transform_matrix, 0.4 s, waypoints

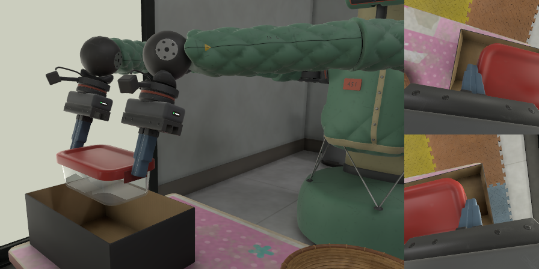R 1078 -293 503, 35 0 -94, 0 -100 1, 0. L 1078 -75 502, 34 1 -94, 1 -100 0, 0. Camera 1444 403 688, -73 -66 -20, -67 74 1
right matrix: 0.938 0.003 0.346 1.078 0.005 -1.000 -0.004 -0.293 0.346 0.006 -0.938 0.503; gripper: 0.000
left matrix: 0.941 0.005 0.338 1.078 0.004 -1.000 0.006 -0.075 0.338 -0.004 -0.941 0.502; gripper: 0.000

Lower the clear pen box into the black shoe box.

right matrix: 0.939 0.007 0.345 1.078 0.007 -1.000 0.001 -0.293 0.345 0.001 -0.939 0.453
left matrix: 0.940 0.002 0.340 1.078 0.002 -1.000 -0.001 -0.075 0.340 0.002 -0.940 0.452
